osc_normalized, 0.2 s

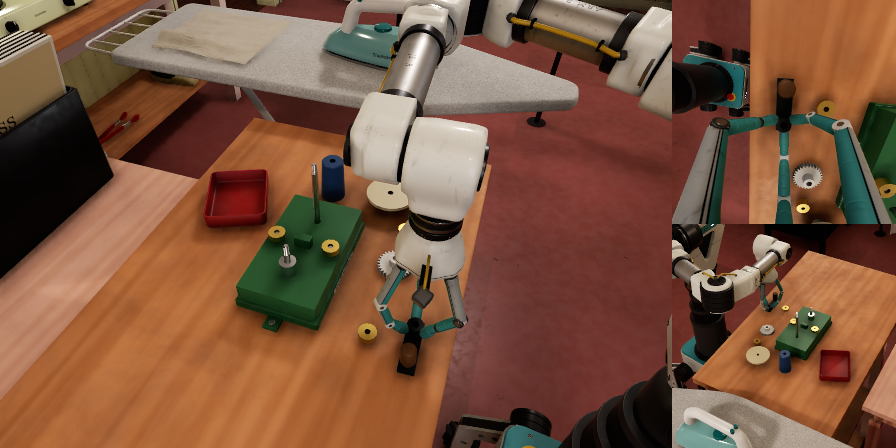R 355 37 22, 0 0 -100, 95 -31 0, 17, tips 0 -15 198, 12 7 199, -13 8 198. Camera 286 424 598, 32 -64 -70, -90 -44 -1

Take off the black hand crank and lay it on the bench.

[0.002, -0.003, -0.002, 0.000, 0.000, 0.000, 0.98, 0.000, 0.000, 0.000, 0.006, -0.002, 0.000, -0.006, -0.008, 0.000]
